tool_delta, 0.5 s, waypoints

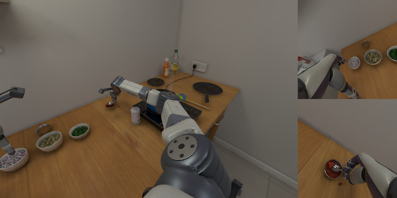R -248 494 736, -2 99 10, -53 -10 84, 2, tips 15 39 125, 24 55 125, 6 55 125, -11 43 57, -22 41 52. L -469 331 245, 0 100 0, 89 0 -45, 96, tips 15 12 123, 21 -106 124, 4 -106 125, -13 -107 122, -28 -104 102. Base. Head -63 33. Camera 1343, 0 55 84, 100 0 0

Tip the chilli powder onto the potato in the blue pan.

R493501487499506501498t500510497i499496499m500495497r500500500l501500500 L500500500 B500500500
